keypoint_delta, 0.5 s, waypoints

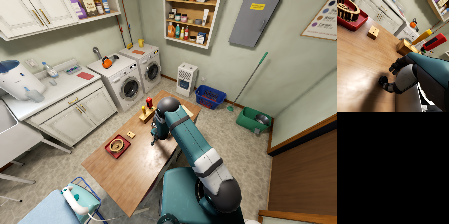R -114 904 449, 0 100 0, -56 0 83, 38, tips 15 21 124, 24 74 126, 7 74 125. Base. Camera 955, 0 78 63, 100 0 0

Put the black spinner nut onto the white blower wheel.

R500534500503501495496501505t500497500i500503500m500503500 B500500500
